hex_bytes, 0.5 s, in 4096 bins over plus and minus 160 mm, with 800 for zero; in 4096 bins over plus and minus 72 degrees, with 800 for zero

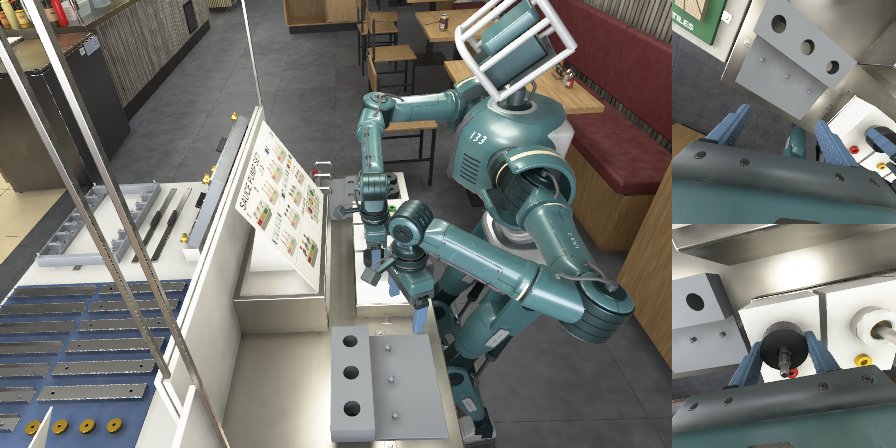R 55 750 831, 0 100 0, -4 0 100, 57. L 98 662 581, 0 100 -1, -34 1 94, 90. Base. Camera 913, -4 61 79, 100 6 0

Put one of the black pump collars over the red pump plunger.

801804809807803DD190C8008008008008008002E3800800800
